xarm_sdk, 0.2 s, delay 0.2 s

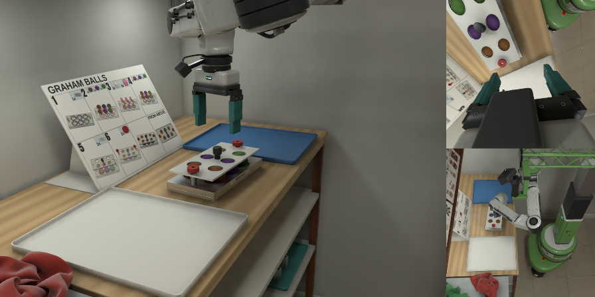R 527 114 191, 0 0 -100, -96 29 0, 94. Base. Camera 128 958 448, 39 -86 -32, -91 -41 -1
arm.set_servo_cartesian([526.5, 113.6, 191.1, 179.9, -0.1, -106.7])
arm.set_gripper_position(850)
base.move(0.0, 0.0, 0.0)

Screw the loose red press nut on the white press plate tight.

finish()
